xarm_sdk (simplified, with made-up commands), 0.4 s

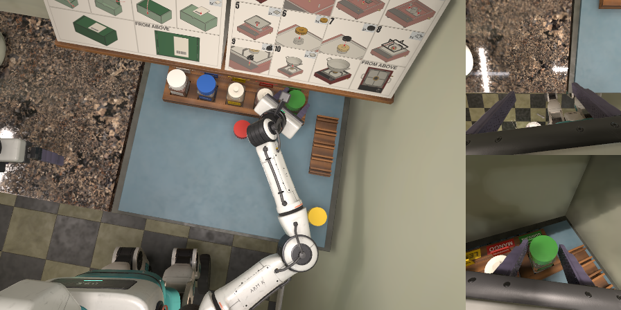R 662 -518 127, 56 -45 -70, -62 -78 0, 69. L 440 175 279, 0 0 -100, 0 -100 0, 128. Base. Camera 332 -328 1158, 15 0 -99, 2 -100 1
right.set_servo_cartesian([662.4, -517.7, 127.4, 179.7, -45.8, -38.4])
right.set_gripper_position(455)
left.set_servo_cartesian([440.1, 175.0, 279.0, 179.9, 0.0, 0.0])
left.set_gripper_position(850)
base.move(0.0, 0.0, 0.0)

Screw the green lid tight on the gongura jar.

right.set_servo_cartesian([662.3, -517.6, 127.3, 180.2, -45.6, -5.7])
left.set_servo_cartesian([440.0, 174.9, 278.9, 180.0, 0.0, 0.0])
